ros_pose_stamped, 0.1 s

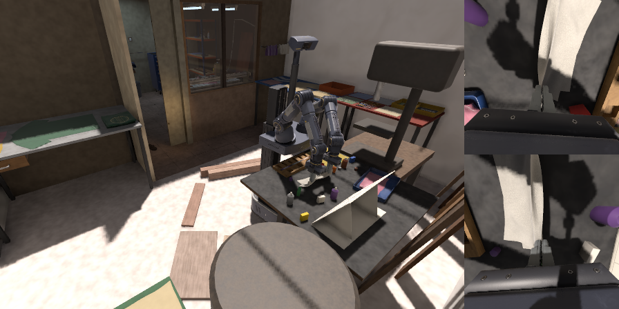R 448 -370 872, 0 0 -100, 99 -13 0, 2. L 468 -201 872, -1 0 -100, -99 12 1, 2. Base. Camera 989 -1538 1759, -64 58 -51, 67 74 0
right_pose: {position: {x: 0.4477, y: -0.3705, z: 0.8720}, orientation: {x: -0.750, y: -0.661, z: 0.000, w: 0.000}}
right_gripper: {position: 0.0020}
left_pose: {position: {x: 0.4683, y: -0.2008, z: 0.8717}, orientation: {x: 0.663, y: -0.749, z: -0.001, w: 0.003}}
left_gripper: {position: 0.0021}
base: {forward: 0.0000, left: 0.0000, turn_left: 0.000}

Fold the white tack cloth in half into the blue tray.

right_pose: {position: {x: 0.4757, y: -0.3780, z: 0.8554}, orientation: {x: -0.750, y: -0.661, z: 0.000, w: -0.001}}
right_gripper: {position: 0.0000}
left_pose: {position: {x: 0.4974, y: -0.2094, z: 0.8556}, orientation: {x: 0.663, y: -0.749, z: 0.001, w: 0.002}}
left_gripper: {position: 0.0053}
base: {forward: -0.0001, left: -0.0001, turn_left: 0.000}
